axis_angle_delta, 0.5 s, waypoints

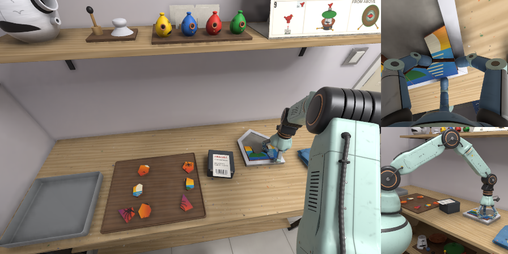R 472 -295 27, -5 -3 -100, -79 -61 6, 49, tips 0 -35 135, 28 15 132, -27 15 132. Base. Head -8 45. Camera 54 199 717, 70 -10 -71, -14 -99 0

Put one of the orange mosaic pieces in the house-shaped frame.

position: -0.8 3.1 6.3; rotation: 0.00 -0.02 1.00 4.2; gripper: 5.5; thumb: 0.0 0.0 0.2; index: 0.3 0.2 0.5; middle: -0.4 0.2 0.4
base: 0.0 0.0 0.0
